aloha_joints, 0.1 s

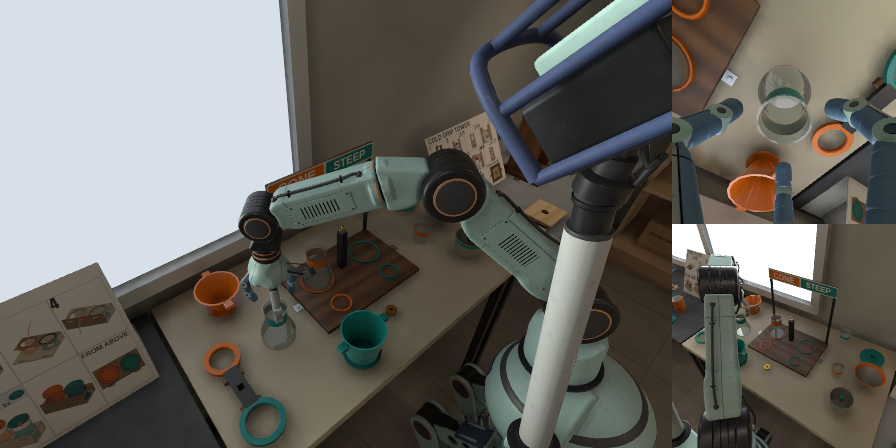R joints -45 36 67 -9 70 -49, 420 423 143, 1 0 -100, -12 99 0, 84, tips 0 -50 146, 43 25 146, -43 24 146. Torso joints 169. Base. Camera -103 675 841, 59 -49 -64, -64 -77 0
[-0.792, 0.624, 1.166, -0.150, 1.215, -0.861, 0.59, 0.000, -0.050, 0.146, 0.043, 0.025, 0.146, -0.043, 0.024, 0.146, 0.169, 0.000, 0.000, 0.000]

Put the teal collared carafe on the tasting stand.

[-0.787, 0.644, 1.204, -0.153, 1.157, -0.856, 0.59, 0.000, -0.051, 0.146, 0.044, 0.025, 0.146, -0.044, 0.025, 0.146, 0.169, 0.000, 0.000, 0.000]
